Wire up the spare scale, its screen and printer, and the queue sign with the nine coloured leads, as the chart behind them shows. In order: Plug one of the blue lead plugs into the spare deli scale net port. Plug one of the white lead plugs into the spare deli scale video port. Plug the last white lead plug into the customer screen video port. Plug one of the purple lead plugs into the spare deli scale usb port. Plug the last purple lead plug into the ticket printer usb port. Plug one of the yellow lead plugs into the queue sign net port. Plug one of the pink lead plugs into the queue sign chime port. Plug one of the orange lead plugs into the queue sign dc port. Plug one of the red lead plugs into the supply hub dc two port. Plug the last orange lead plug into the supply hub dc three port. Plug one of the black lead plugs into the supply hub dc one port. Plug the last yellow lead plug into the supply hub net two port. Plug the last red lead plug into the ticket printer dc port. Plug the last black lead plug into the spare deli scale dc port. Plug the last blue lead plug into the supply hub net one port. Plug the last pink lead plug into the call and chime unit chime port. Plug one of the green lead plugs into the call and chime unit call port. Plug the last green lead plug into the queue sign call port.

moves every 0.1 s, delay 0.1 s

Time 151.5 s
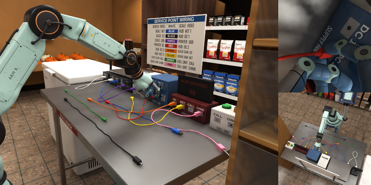C516 R514571496551578536564438545021t500528600i514502641m486501641e421489423

Ri506506502m494506502
Rt500500501i501505505m499505505
Ri496503504m504503504
Ri496502503m504502503
Ri498501502m503501502
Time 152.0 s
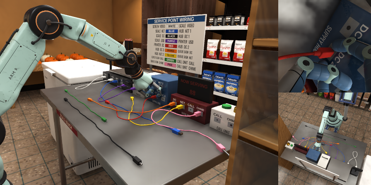C516 R515571496551578536564438545033t500528602i520509644m479509644e421489423

Rm501501502
hold
Ri500501501
hold
R499499499500499500500m500501500
R489494494500498500500
R478488490500495500500
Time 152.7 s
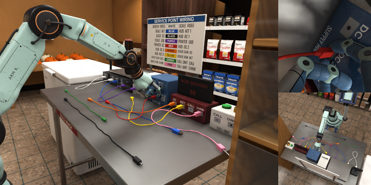C516 R514571496551578536564438545031t500528602i518511647m482510647e420489423

R472488490500490500500
R472493493499485500500
R472495496499482501500
R471495498499481501500
R471495502499481501500
